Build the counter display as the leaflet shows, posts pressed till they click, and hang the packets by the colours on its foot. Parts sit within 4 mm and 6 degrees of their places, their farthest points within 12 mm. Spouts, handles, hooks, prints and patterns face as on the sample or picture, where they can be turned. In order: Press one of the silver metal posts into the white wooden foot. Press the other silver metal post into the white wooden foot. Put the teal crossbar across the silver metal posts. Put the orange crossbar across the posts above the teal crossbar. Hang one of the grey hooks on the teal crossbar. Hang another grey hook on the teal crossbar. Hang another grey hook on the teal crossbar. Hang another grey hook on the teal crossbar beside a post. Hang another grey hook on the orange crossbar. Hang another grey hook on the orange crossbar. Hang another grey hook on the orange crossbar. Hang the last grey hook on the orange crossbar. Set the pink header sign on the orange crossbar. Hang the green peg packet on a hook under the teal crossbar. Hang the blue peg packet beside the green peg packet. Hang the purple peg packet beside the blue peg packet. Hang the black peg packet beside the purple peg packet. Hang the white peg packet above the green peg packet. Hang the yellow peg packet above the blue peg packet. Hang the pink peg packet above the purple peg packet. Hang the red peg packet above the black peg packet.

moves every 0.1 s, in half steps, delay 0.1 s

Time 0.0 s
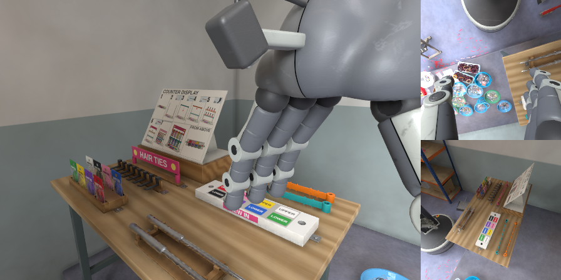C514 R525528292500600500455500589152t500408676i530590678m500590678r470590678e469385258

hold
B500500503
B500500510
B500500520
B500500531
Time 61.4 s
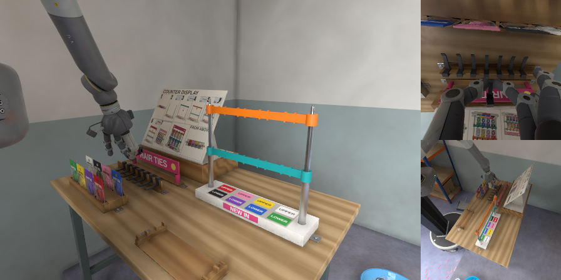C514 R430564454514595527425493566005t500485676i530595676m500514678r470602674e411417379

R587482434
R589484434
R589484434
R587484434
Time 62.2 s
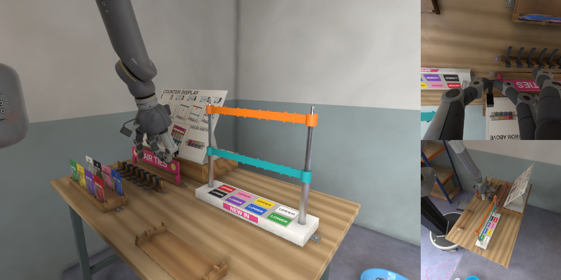C514 R468556425515595527425493566005t500485676i530594676m500514678r470602674e441401367

R589484434
R587484434
R587484434
R587482434
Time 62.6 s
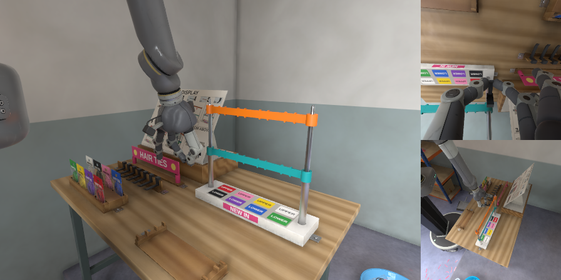C514 R488553411515595527425493566005t500485676i530594676m500514678r470602674e458397356

R589482434
R586484436
R584486438
R584484438
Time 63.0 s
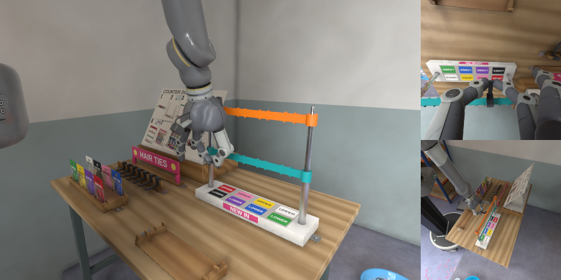C514 R507549397515595527425493566005t500485676i530594676m500514678r470602674e474395341

R584484436
R584484438
R586486442
R584494458
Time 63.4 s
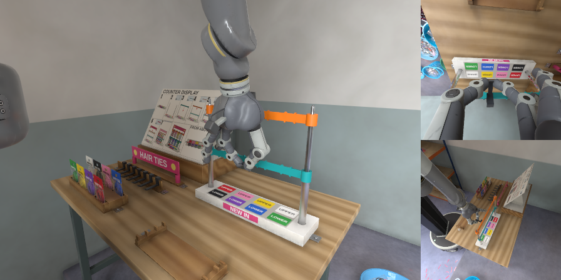C514 R525546383515595526425493566005t500485676i530594676m500514678r470602674e486395322

R579506478
R563512496e536528484
R542512505e524522499
R519506506e512512503
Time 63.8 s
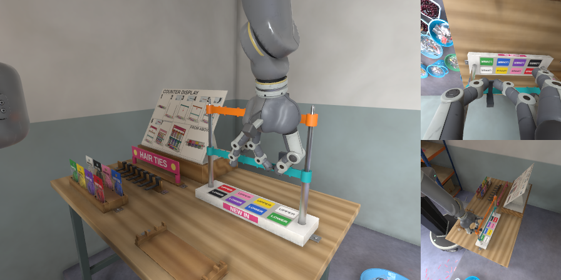C514 R539548381514595526425493566005t500485676i530594676m500514678r470602674e495401316

R508500503e502504502
Re498500504
hold
hold
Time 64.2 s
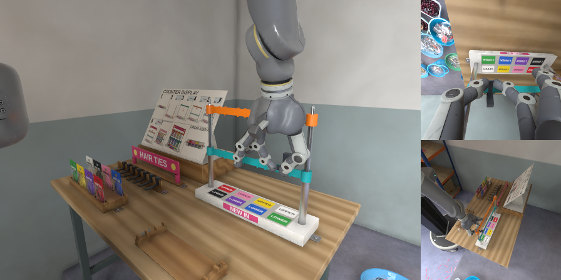C514 R540548381514595527425493566005t500485676i530594676m500514678r470602674e495401316

R498508498502500500500
R500514498
R502514500502498500500
R504508502
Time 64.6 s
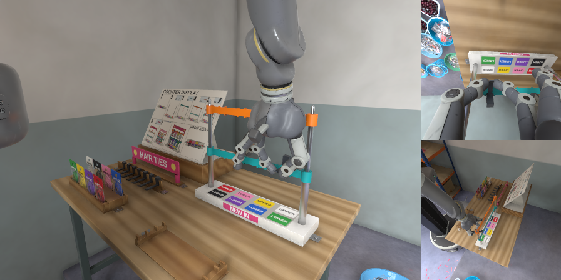C514 R540550381514595528425492565005t500485676i530594676m500514678r470602674e497403316

R502510502
R500514502
R500516500
R500514498
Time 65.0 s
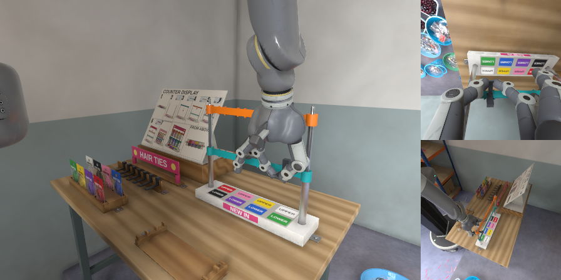C514 R540553381514595528425492565005t500485676i530594676m500514678r470602674e498405317

R500510498
R500508500
R498504500
hold
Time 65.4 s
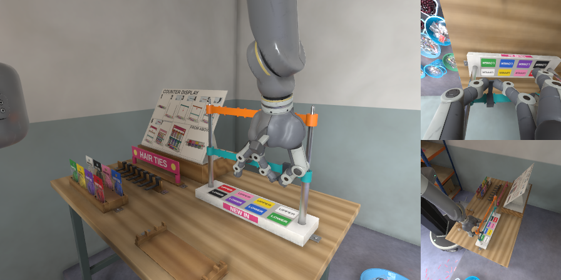C514 R540555381514595528425492565005t500485676i530594676m500514678r470602674e499406318

hold
hold
Rt500505499m500492497r500505497
Rt500502499m500497499r500502499
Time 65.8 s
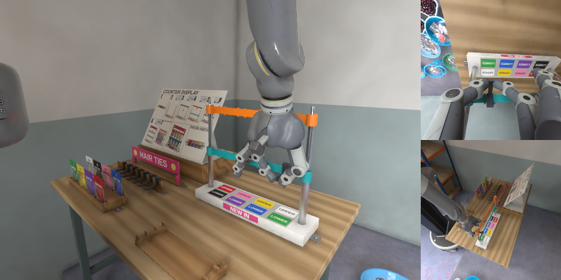C514 R540555381514595528425492565005t500485676i530594676m500514678r470602674e499406318

Rt500499500m500501500r500501500
Rt500498500m500502500
Rt500497500m500503500
Rr500498501
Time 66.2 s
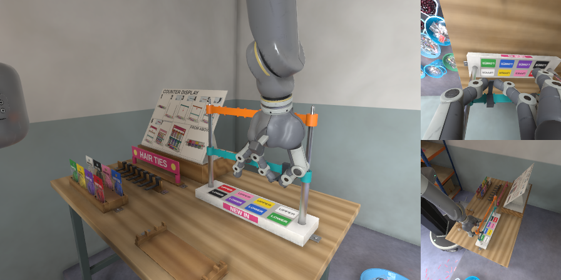C514 R540555381514595528425492565010t500483676i530594676m500516678r470602674e499406318

Rt500497500i500507497r500504498
Ri500516491m500501500r500514491
R500498500i500517491m500501500r500513491
R498484498i500516490r500510493
